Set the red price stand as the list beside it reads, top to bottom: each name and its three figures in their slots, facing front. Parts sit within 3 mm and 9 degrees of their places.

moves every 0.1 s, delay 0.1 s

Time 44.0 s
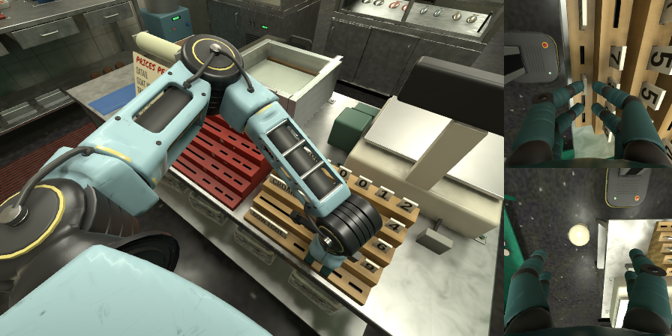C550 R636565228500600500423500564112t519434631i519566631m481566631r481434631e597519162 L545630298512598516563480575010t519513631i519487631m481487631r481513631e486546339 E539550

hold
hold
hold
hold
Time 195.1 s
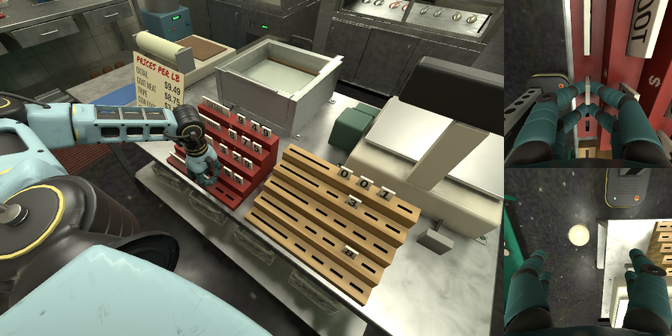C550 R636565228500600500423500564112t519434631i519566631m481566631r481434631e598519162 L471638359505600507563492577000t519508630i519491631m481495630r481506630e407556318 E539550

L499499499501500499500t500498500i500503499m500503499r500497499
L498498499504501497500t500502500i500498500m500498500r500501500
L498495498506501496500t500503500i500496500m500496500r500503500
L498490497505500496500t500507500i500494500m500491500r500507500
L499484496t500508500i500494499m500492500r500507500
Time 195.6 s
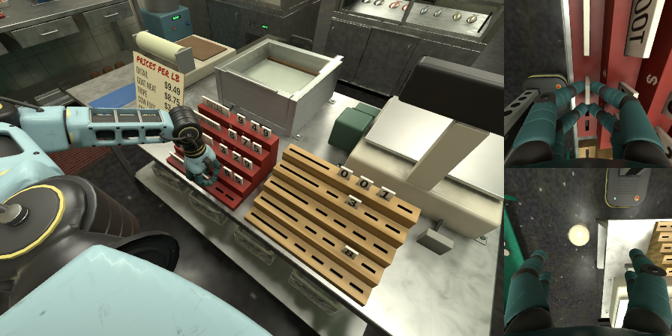C550 R636565228500600500423500564112t519434631i519566631m481566631r481434631e598519162 L470636359508599511564486576008t519511631i519487631m481491631r481509630e404556315 E539550

L506477492t500505500i500496499m500493500r500506500
L516473487i500499500e499503498
L531472482501500500500r500502500
L545473478501501499500t500497500i500503500m500502500r500499500
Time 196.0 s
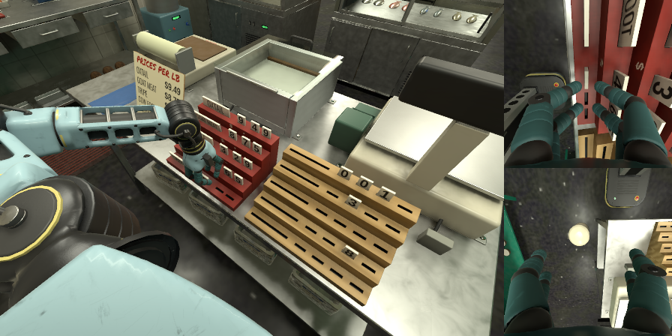C550 R636565228500600500423500564112t519434631i519566631m481566631r481434631e598519162 L475629356509599512563485576016t519516631i519484631m481485631r481515630e404557314 E539550

L555477476t500497499i500504499m500505499r500495499
L561479475t500497500i500503500m500502500r500498500
L564481475501500499500t500497499i500506498m500505498r500495498
L565482475t500499501i500500501m500499501r500501501
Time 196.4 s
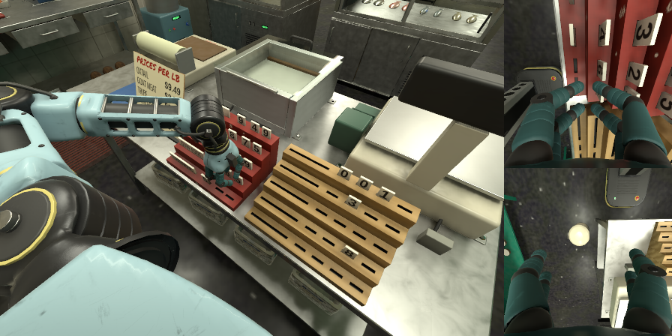C550 R636565228500600500423500564112t519434631i519566631m481566631r481434631e598519162 L490623349510599513563484576010t519513630i519487631m481488630r481512630e410554323 E539550

L565483475t500497499i500506498m500506498r500494498
L565483475t500502501i500498501m500498501r500503501e563480537
L565483475500500498500t500501501r500502501e565480531
L565483476e569480524
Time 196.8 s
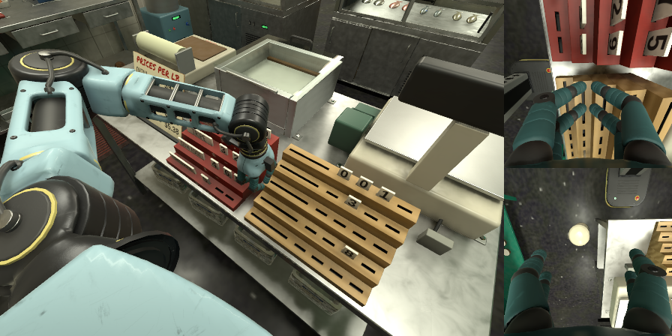C550 R636565228500600500423500564112t519434631i519566631m481566631r481434631e598519162 L514617340510598514563483576008t519513631i519489630m481489630r481511630e433547338 E539550

L565483475501500498500
L565483475
L565482475501501498500
L565482476
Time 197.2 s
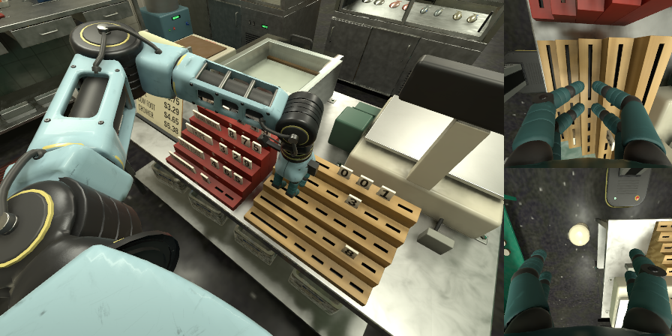C550 R636564228500600500423500564112t519434631i519566631m481566631r481434631e598519162 L532611334510598515563482576010t519513632i519487631m481487631r481513631e450542343 E539550

L565484476
L565486477501500498500
L561491479e562495487
L554496483
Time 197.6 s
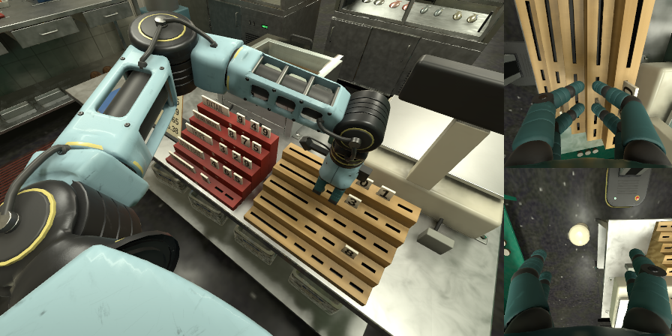C550 R636564228500600500423500564112t519434631i519566631m481566631r481434631e597519162 L552606326511598516563481575010t519513632i519487631m481487631r481513631e472539342 E539550

L540502489
L526507494
L513507499
hold
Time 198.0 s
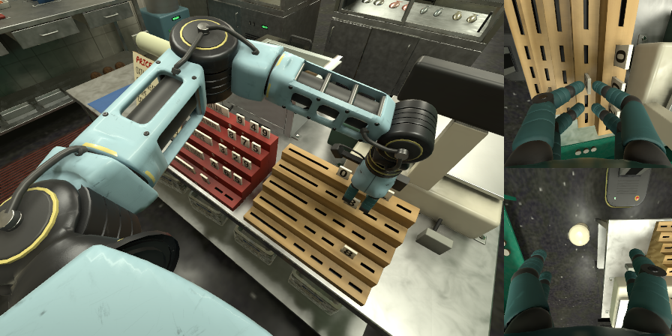C550 R636565228500600500423500564112t519434631i519566631m481566631r481434631e597519162 L565608322512598516563480575010t519513632i519487631m481487631r481513631e487540337 E539550

L500502501
hold
hold
hold
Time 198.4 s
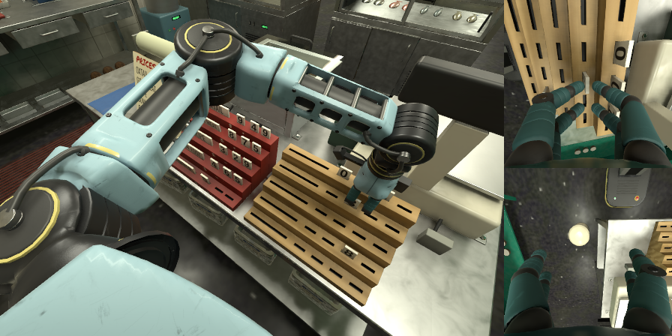C550 R636565228500600500423500564112t519434631i519566631m481566631r481434631e597519162 L566609322512598516563480575010t519513632i519487631m481487631r481513631e488540337 E539550

hold
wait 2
L497499501
hold
hold
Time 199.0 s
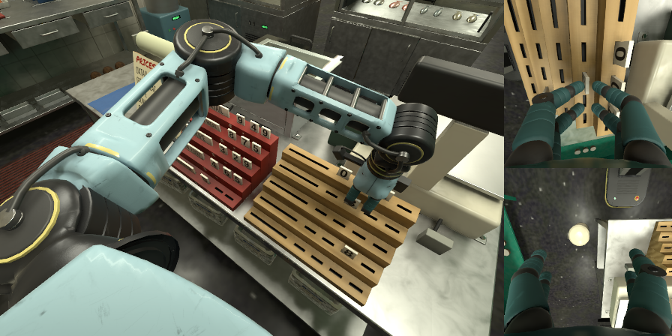C550 R636565228500600500423500564112t519434631i519566631m481566631r481434631e597519162 L566609323513598516563480575010t519513632i519487631m481487631r481513631e487540337 E539550

hold
hold
L499507500500500499500
L500514500
L499519500
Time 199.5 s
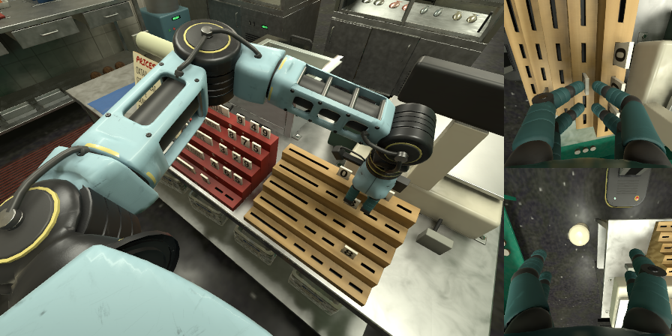C550 R636565228500600500423500564112t519434631i519566631m481566631r481434631e597519162 L566610323513598516563479575010t519513632i519487631m481487631r481513631e487540337 E539550

L499519499
hold
L498507500
hold
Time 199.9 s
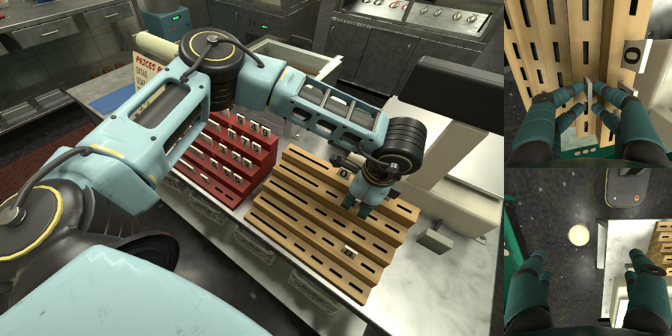C550 R636565228500600500423500564112t519434631i519566631m481566631r481434631e597519162 L566615323513598516563479575010t519513632i519487631m481487631r481513631e488543337 E539550

Lt500494499i500505500m500504500r500496500
hold
Lt500494499r500495500
L499499499t500501500i500500499m500504500r500495500
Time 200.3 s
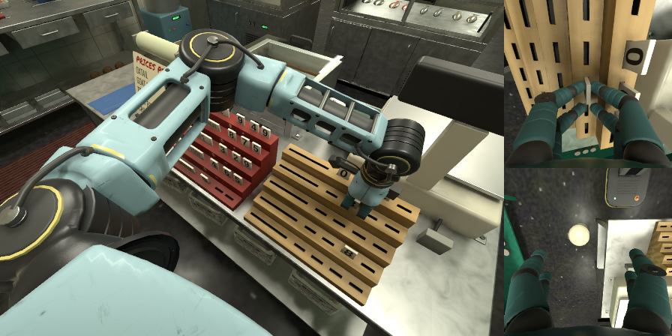C550 R636565228500600500423500564112t519434631i519566631m481566631r481434631e597519162 L566615323513598516563479575003t519509631i519490632m481490631r481510631e488543337 E539550

Lt500501500i500500499m500504500r500495500
Lm500504500r500496500
Lt500497499i500503499m500502499r500498499
L498500500t500492497i500511496m500509496r500491495
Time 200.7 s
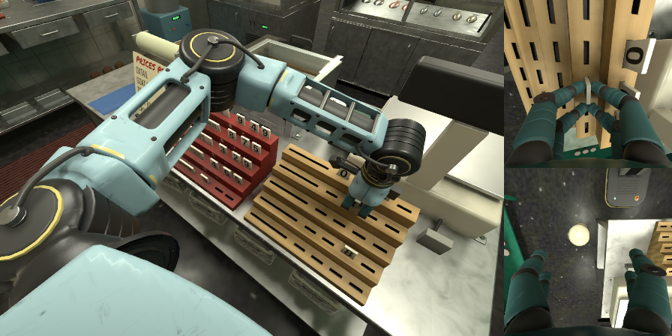C550 R636565228500600500423500564112t519434631i519566631m481566631r481434631e597519162 L566615322513598516563479575005t519510631i519489631m481493631r481507631e488543337 E539550

Lt500488495i500518492m500515492r500484491
Lt500488494i500519490m500517490r500482490
Lt500488494
Li500519491m500517491
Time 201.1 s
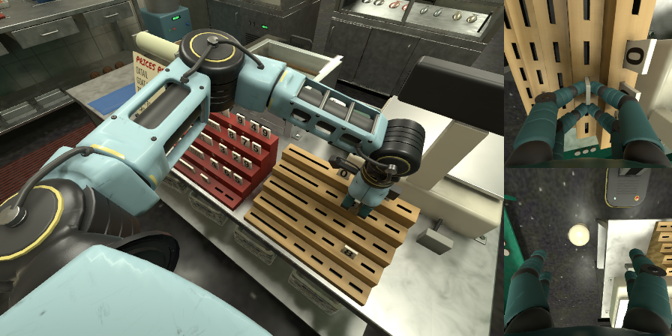C550 R636565228500600500423500564112t519434631i519566631m481566631r481434631e597519162 L566615323513598516563479575000t519508630i519491630m481494630r481505630e488543337 E539550

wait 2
L498498499
L498490499
L495481498
L485479499
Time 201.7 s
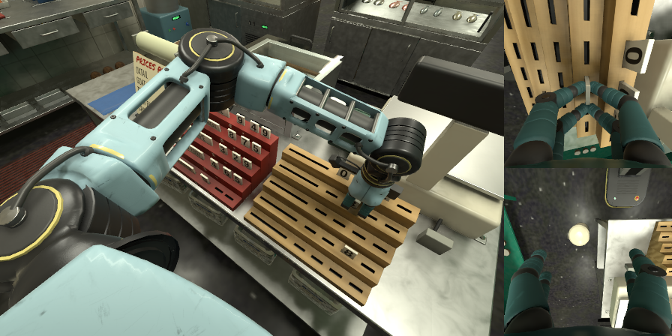C550 R636565228500600500423500564112t519434631i519566631m481566631r481434631e597519162 L566614322513598516563479575000t519508630i519491631m481494630r481505630e488543337 E539550

L472482501500500501500
L456491506500500502500
L444499511500500504500
L436506516500500504500
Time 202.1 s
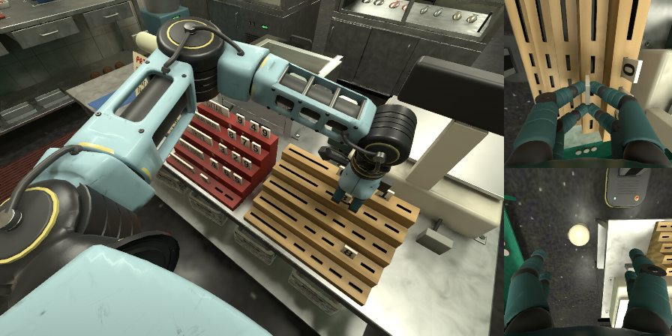C550 R636565228500600500423500564112t519434631i519566631m481566631r481434631e597519162 L555609324512598516563480575000t519508630i519491631m481494630r481505630e477540341 E539550

L433510519500500505500e445501508
L432513519500499505500e441503505
L432514519500499505500e440505501
L432514519500499504500e439508496
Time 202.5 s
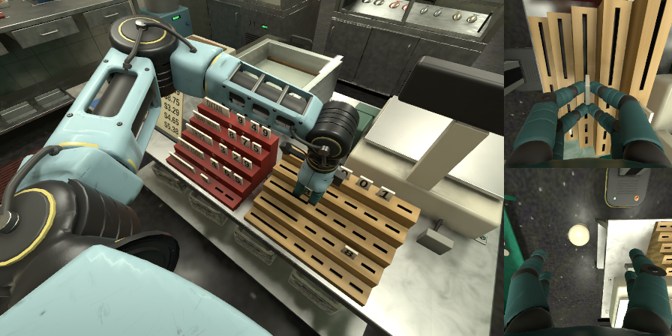C550 R636565228500600500423500564112t519434631i519566631m481566631r481434631e598519162 L534613330508598517563482575000t519507630i519491631m481494630r481505630e459541343 E539550

L432515519500500505500
L432515520500500505500
L432515520500500505500
L432515519500499505500
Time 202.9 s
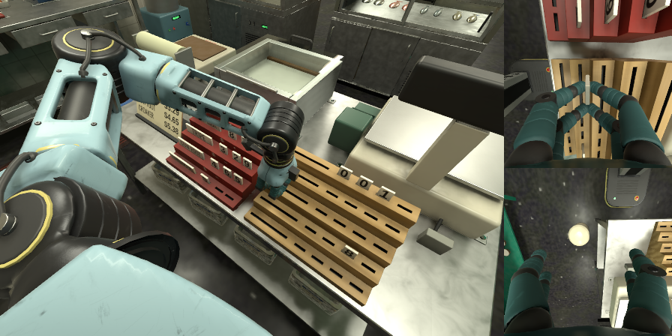C550 R636564228500600500423500564112t519434631i519566631m481566631r481434631e598519162 L516616336504598517564484575000t519507630i519491631m481494630r481505630e443543341 E539550

L432515519500499505500
L433518520500499505500
L435521520
L444526519500500504500
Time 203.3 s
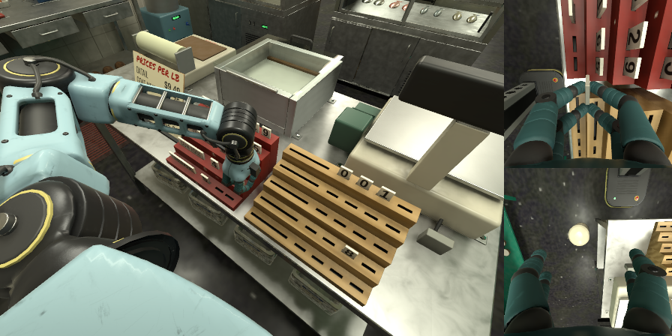C550 R636564228500600500423500564112t519434631i519566631m481566631r481434631e598519162 L496622343500599517564487576000t519507630i519491631m481494630r481505630e423549333 E539550

L455530518501500504500t500490495i500520489
L470529514501500504500
L484524510
L493515505
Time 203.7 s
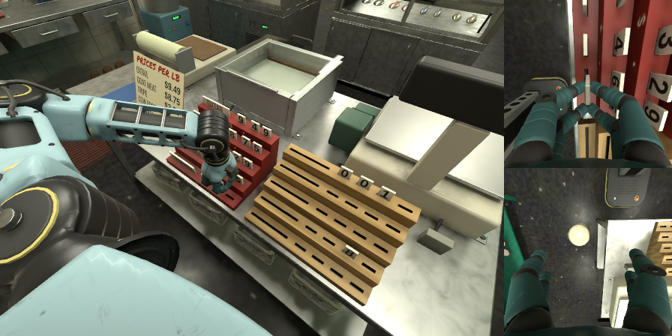C550 R636564228500600500423500564112t519434631i519566631m481566631r481434631e598519162 L483630349497599517564489576000t519508630i519491631m481494630r481505630e413554325 E539550

hold
hold
hold
hold
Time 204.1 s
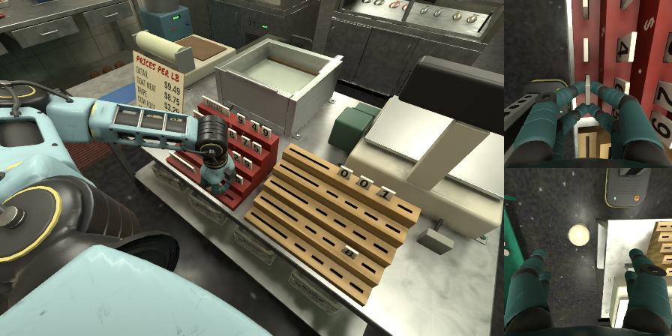C550 R636564228500600500423500564112t519434631i519566631m481566631r481434631e598519162 L481633350496598517564489576000t519508630i519491630m481494630r481505630e413554325 E539550

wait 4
L500499499
hold
hold
L500501499499499500500
L500502500496499500500
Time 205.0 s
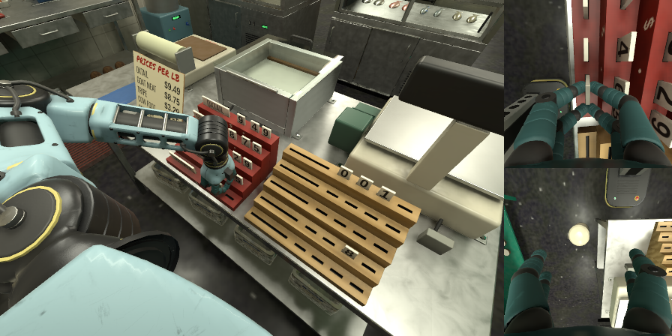C550 R636564228500600500423500564112t519434631i519566631m481566631r481434631e598519162 L482633350496598517564489576000t519508630i519491630m481494630r481505630e413554325 E539550

L501504499495499501500
L501505499
L500506499497500499500
L499506500496501495500
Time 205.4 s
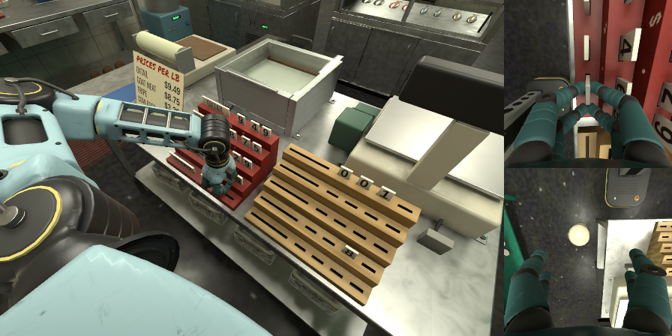C550 R636564228500600500423500564112t519434631i519566631m481566631r481434631e598519162 L482635350495599513564493577000t519508630i519491630m481494630r481505630e414554327 E539550

L497506501494501493500
L496506501493501491500
L496505502494500492500
L497503501496500494500
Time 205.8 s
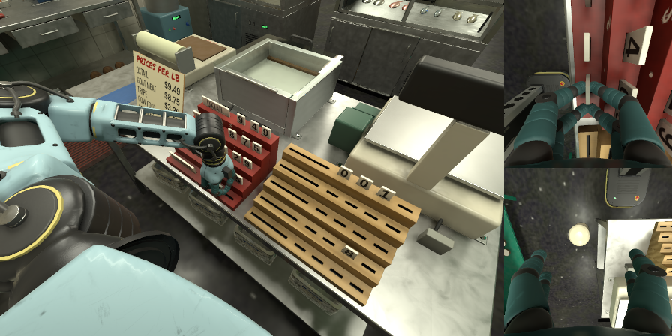C550 R636564228500600500423500564112t519434631i519566631m481566631r481434631e598519162 L481637350503600506564493577000t519508630i519491630m481494630r481505630e412555324 E539550

hold
hold
hold
hold
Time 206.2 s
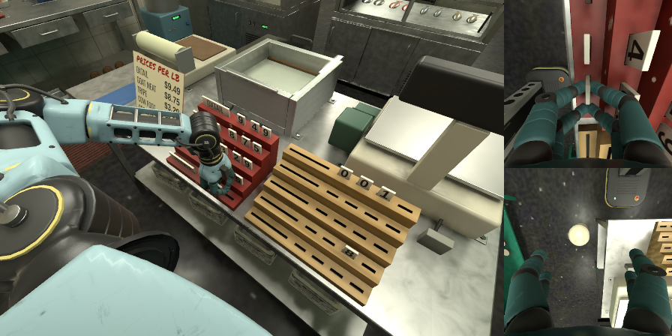C550 R636564228500600500423500564112t519434631i519566631m481566631r481434631e598519162 L481637350506600504564493577000t519508630i519491630m481494630r481505630e411555323 E539550

Lt500493498i500513494m500511495r500489495
L499499499501500499500t500498500i500503499m500503499r500497499
L499498499504500497500t500502500i500498500m500498500r500502500
L499495498506500496500t500503500i500496500m500496500r500504500
L499490498505500496500t500506500i500494500m500493500r500508500
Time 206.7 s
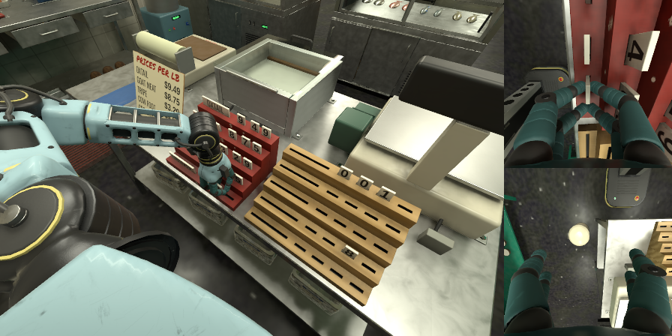C550 R636564228500600500423500564112t519434631i519566631m481566631r481434631e598519162 L481637350507600506564491577004t519509631i519489631m481492631r481507631e409555321 E539550

L500484496t500507500i500494500m500493500r500508500
L506479490t500504500i500496500
L514476482501500499500t500502500m500496500r500504500
L529477473
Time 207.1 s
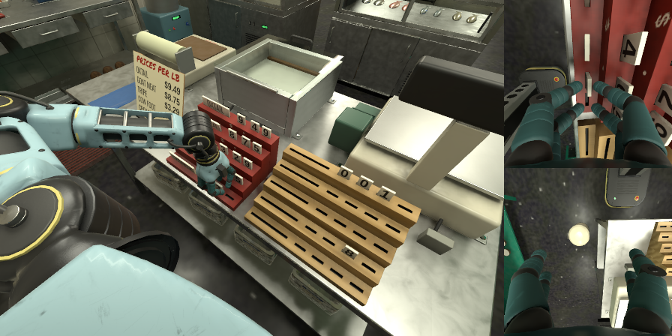C550 R636564228500600500423500564112t519434631i519566631m481566631r481434631e598519162 L482632349510599510563486576016t519516631i519484631m481486630r481514631e407555319 E539550

L542480466501500500500t500499500i500501500m500499500
L553485462501500500500t500497499i500506498m500505498r500495498
L558489461501500500500t500497500i500503500m500503500r500498500e553486545
L561491461501500499500t500497499i500505498m500505498r500495498e563485545
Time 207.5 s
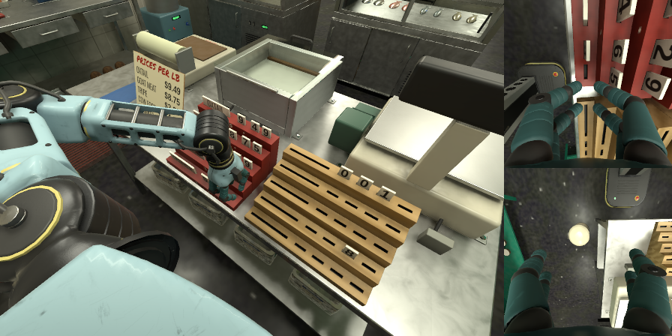C550 R636564228500600500423500564112t519434631i519566631m481566631r481434631e598519162 L495626339510599511563485576012t519514630i519486630m481486630r481514630e418553330 E539550

L561492460501500499500t500500501i500500501m500500501r500500501e572485541
L561492460501500498500t500497499i500505499m500504499r500495499e578486534
L561492460501500499500t500501500i500498501m500497501r500503501
L561492460501500498500t500496498i500506498m500505498r500495498
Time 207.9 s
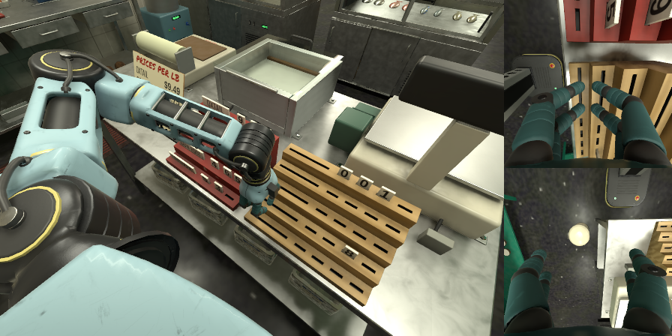C550 R636564228500600500423500564112t519434631i519566631m481566631r481434631e598519162 L515623326511599513563483576007t519512630i519489630m481489630r481511630e441547341 E539550

L562493460501500498500t500502501i500498501m500498501r500502501
L562493460t500501501i500498501
L562493460501500499500m500497502
L562493460r500502501e579497488
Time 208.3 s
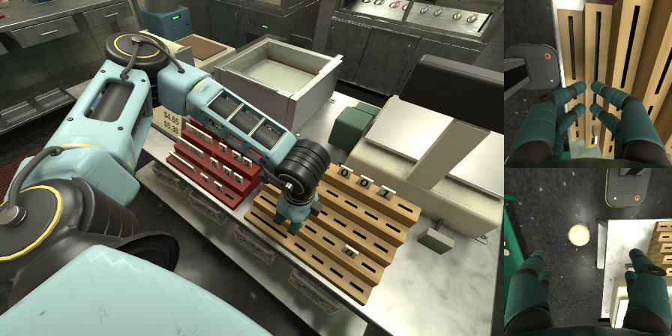C550 R636564228500600500423500564112t519434631i519566631m481566631r481434631e598519162 L532621315511598514563482576007t519512630i519489630m481489630r481511630e461546344 E539550

L561495461501500498500
L558499465
L551504470501501498500
L538508480
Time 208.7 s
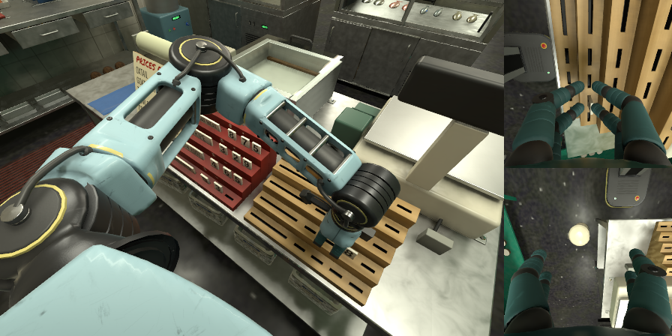C550 R636565228500600500423500564112t519434631i519566631m481566631r481434631e597519162 L553621302511598516563481576009t519513631i519487631m481487631r481513631e490547337 E539550

L525511489
L513508496500500498500
L505505499
L501502500
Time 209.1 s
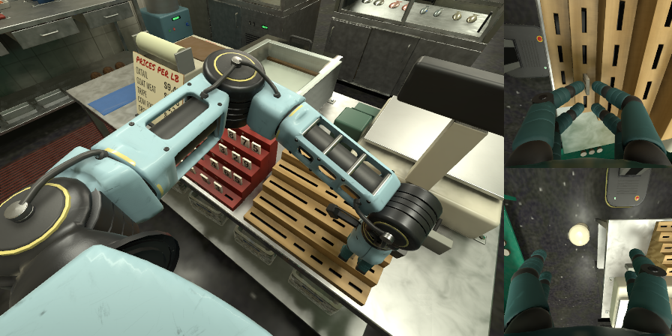C550 R636565228500600500423500564112t519434631i519566631m481566631r481434631e597519162 L561623298512598516563480575009t519513631i519487631m481487631r481513631e496549334 E539550

hold
hold
hold
hold
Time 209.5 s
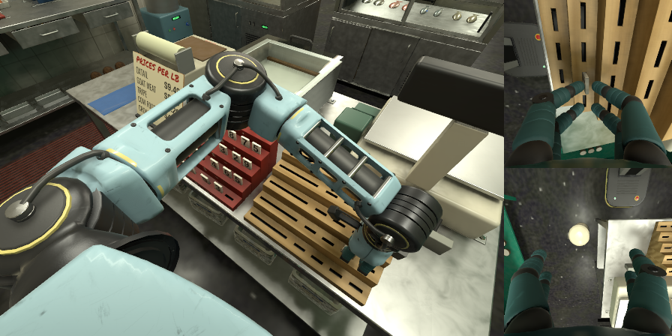C550 R636565228500600500423500564112t519434631i519566631m481566631r481434631e597519162 L562624298513598516563479575009t519513631i519487631m481487631r481513631e496550334 E539550

hold
L497499501
hold
hold
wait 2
